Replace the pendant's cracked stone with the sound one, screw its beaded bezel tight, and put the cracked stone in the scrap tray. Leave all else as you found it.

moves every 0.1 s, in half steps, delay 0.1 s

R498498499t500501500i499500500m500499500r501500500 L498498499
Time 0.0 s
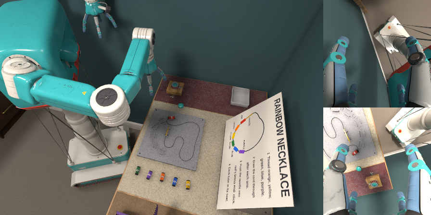C553 R481655402499600500479500598126t500427623i572500623m500572623r428500623e462609333 L424626466501600499521499402126t500573623i573500623m500427623r427500623e376527497

R497500498500510500500t500509500i491500500m500491500r509500500
R494502498500526500500t500512500i488500500m500488500r512500500
R489506495500550500500t500511500i489500500m500489500r511500500
R487512491500570500500t500508499i490500499m500490499r510500499
R484514488500584500500t500506500i489500500m500489500r511500500
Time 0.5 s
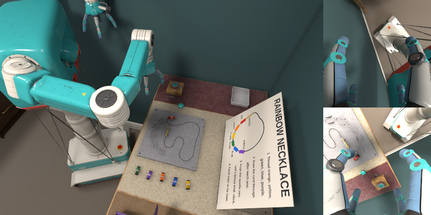C553 R480657401499600500506500600107t500440623i560500624m500560624r440500624e461610332 L424626466501600499521499402126t500573623i573500623m500427623r427500623e376527497

R484516488500590500500t500505500i489500500m500489500r511500500
R483514490501592498500t500505500i488500500m500488500r512500500
R483516490500592500500t500507500i489500500m500489500r511500500
R484516488500592500500t500508500i489500500m500489500r511500500
R484516488500592500500t500509500i495500500m500495500r505500500e493504485
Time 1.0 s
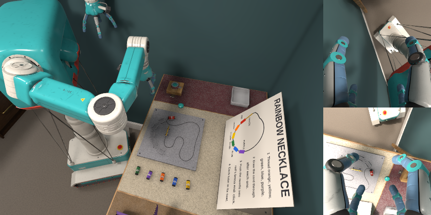C553 R476662398499600500578501563082t500449623i544500623m500544623r456500623e460613328 L424626466501600499521499402126t500573623i573500623m500427623r427500623e376527497

R481516489500594500500t500508500i495500500m500495500r505500500
R483514490500594500500t500509500i496500500m500496500r504500500
R484516488501592498500t500503500i492500499m500492499r508500499
R484516488501592498500t500514497i476500493m500476493r524500493
R482516487502592501500t500504499i495500499m500495499r505500499
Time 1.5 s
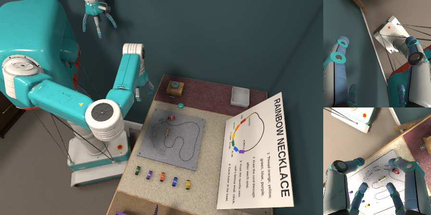C553 R471667395500600500598500481061t500460623i535500623m500535623r465500623e458615325 L424626466501600499521499402126t500573623i573500623m500427623r427500623e376527497

R483514490502592501500t500501500i506500501m500506501r494500501
R484514491500588500500
R484514491500582500500t500498501
R487510491500568500500
R490506493500546500500i501500500m500501500r499500500
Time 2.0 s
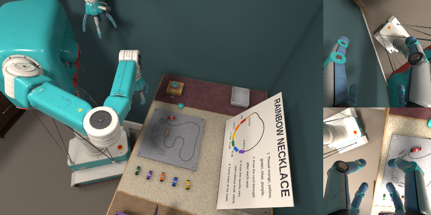C553 R467671392500600500554500416060t500463623i536500623m500536623r464500623e456619321 L424626466501600499521499402126t500573623i573500623m500427623r427500623e376527497

R495502496500526500500
hold
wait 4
R497496500
hold
hold
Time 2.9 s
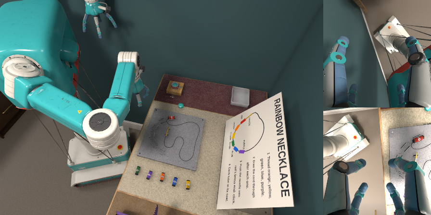C553 R467672392500600500540500408060t500463623i537500623m500537623r463500623e455621320 L424626466501600499521499402126t500573623i573500623m500427623r427500623e376527497

hold
B497500495
B490500484
B481500467
R491494496501500498500 B473500452
B466500438
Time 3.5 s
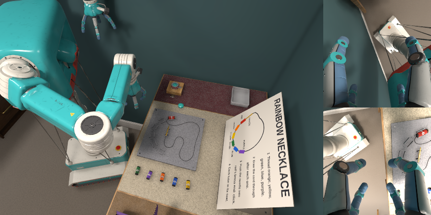C553 R461672388499600500536500407060t500463623i537500623m500537623r463500623e446621317 L422626463500600499517499401126t500573623i573500623m500427623r427500623e374527496

B462499428
R500498497 L501498498 B460498420
B461498416
B464496416
B469495422
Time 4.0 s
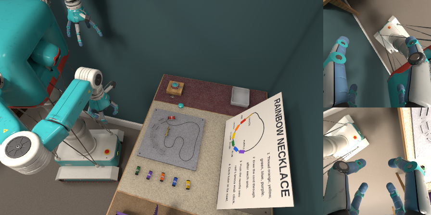C553 R432672368500600500518500402060t500463623i537500623m500537623r463500623e404620302 L407626450500600499498499400126t500573623i573500623m500427623r427500623e368527492

B477494431
B486493447
R503500500 B496493468
R505500504 B507492481
L503498502 B519492488
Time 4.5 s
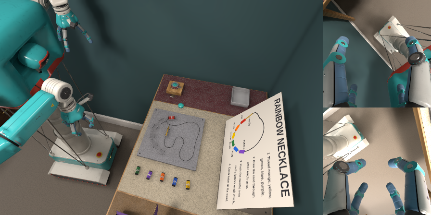C553 R412672355500600500502500400060t500463623i537500623m500537623r463500623e374620294 L401626440501600499482499402126t500573623i573500623m500427623r427500623e369527487

L504498501 B531492496
R506500499 B542493501
B551494498
B557495494
B561495490
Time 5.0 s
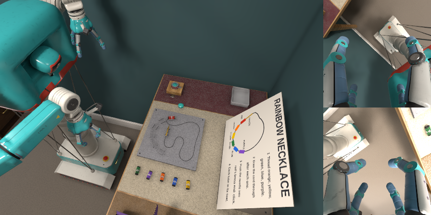C553 R424672344500600500492500400060t500463623i537500623m500537623r463500623e381621286 L421626430500600499472499404126t500573623i573500623m500427623r427500623e393527479

B564494487
B564494488
B562494491
B557494494
B549494498
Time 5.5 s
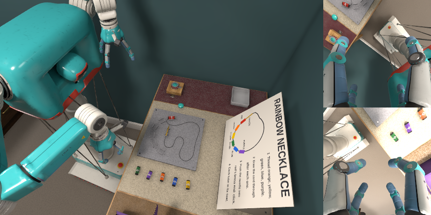C553 R449672326500600500482500402060t500463623i537500623m500537623r463500623e399621274 L455626411500600499462499407126t500573623i573500623m500427623r427500623e432527464

B541494504
B531494509
B519493513
B508493517
B502493518
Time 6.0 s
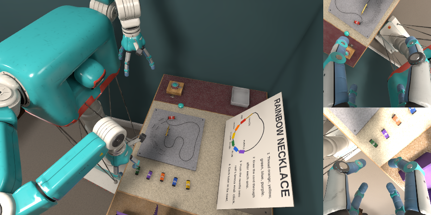C553 R463672316500600500477500403060t500463623i537500623m500537623r463500623e410621266 L473626401500600499458499409126t500573623i573500623m500427623r427500623e452527455

B500494516
B500495521
B500496528
B500496536
B500497542
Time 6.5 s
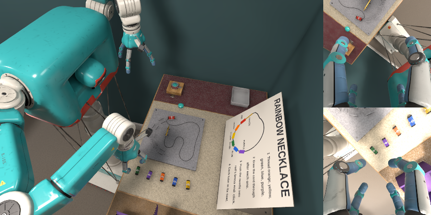C553 R469672320500600500485500401060t500463623i537500623m500537623r463500623e421621266 L472626406500600499465499406126t500573623i573500623m500427623r427500623e448527458

L499498502 B500499548
R502498501 B501500555
B501501562
B500503568
B500504571
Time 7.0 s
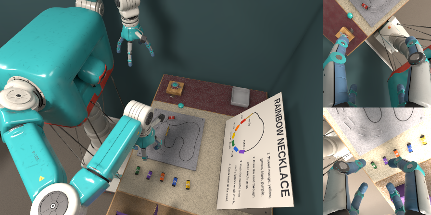C553 R483672333500600500503500400060t500463623i537500623m500537623r463500623e445621271 L470626418500600499483499401126t500573623i573500623m500427623r427500623e437527464

L497498500 B501506576
B501508579
R500498503 B501510583
B501512583
B501515581
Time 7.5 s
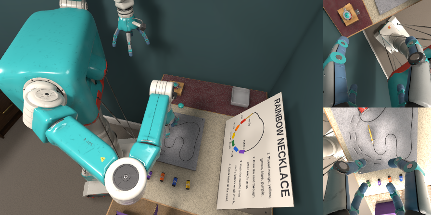C553 R499672357500600500531500405060t500463623i537500623m500537623r463500623e481621287 L463626434501600499511499401126t500573623i573500623m500427623r427500623e418527470

B501518581
B502520583
B503522581
B503524577
B503526569
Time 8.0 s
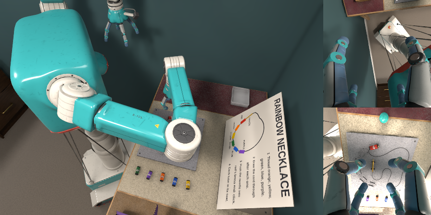C553 R509672387500600500559500419060t500463623i537500623m500537623r463500623e513621315 L451626450501600499541499409126t500573623i573500623m500427623r427500623e397527470

B503529562
B503531558
B502533554
B501535549
B501537544
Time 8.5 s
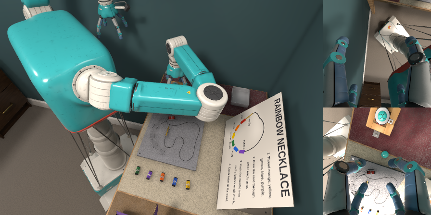C553 R511672415500600500578500437060t500463623i537500623m500537623r463500623e535621347 L439626461501600500564499423126t500573623i573500623m500427623r427500623e382527466

B501538539
L500498503 B500540530
B499541523
B499542520
B498543516
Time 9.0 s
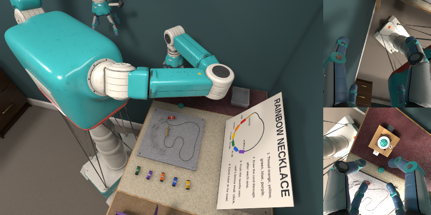C553 R510672432500600500586500450060t500463623i537500623m500537623r463500623e543621367 L432626466501600500575499433126t500573623i573500623m500427623r427500623e374527462

B498544506
hold
hold
R498496496
hold
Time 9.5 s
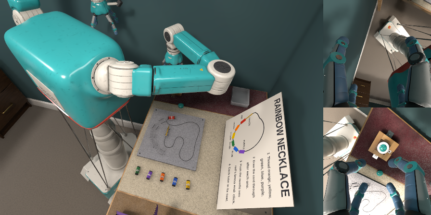C553 R510672435500600500588500452060t500463623i537500623m500537623r463500623e545621372 L430626466501600500577499436126t500573623i573500623m500427623r427500623e373527461

hold
hold
hold
R501510506 B500500500
R503528512
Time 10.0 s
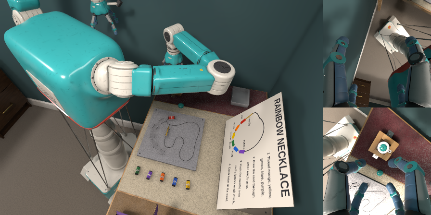C553 R509672435500600500588500452060t500463623i537500623m500537623r463500623e545621371 L430626466501600500577499436126t500573623i573500623m500427623r427500623e373527461

R509548519500498500500
R508560530500496500500 L494498501500498500500
R503560530
R505556524501498498500
R508544516
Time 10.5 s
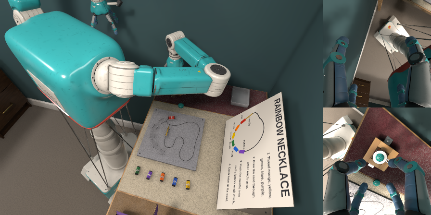C553 R511685441500600500589500454060t500463623i537500623m500537623r463500623e543628376 L430626467501600500577499436126t500573623i573500623m500427623r427500623e373527461

R506526509 L503498500500502500500
R502510501
hold
hold
hold
